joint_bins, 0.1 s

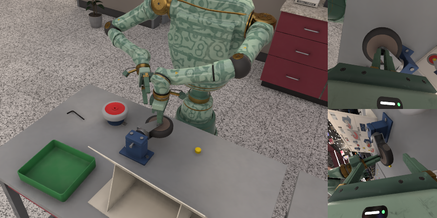R joints 22 59 -57 135 15 -45 -29, 399 -131 154, 70 53 -48, -38 -29 -88, 110. L joints 88 3 -103 71 115 -91 19, 478 -20 126, 0 0 -100, 98 21 0, 10. Torso joints 415. Base. Camera 1342 373 966, -71 -31 -64, -44 89 6

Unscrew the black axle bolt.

128 128 128 129 129 127 128 255 133 127 121 130 132 134 168 0 127 128 128 128
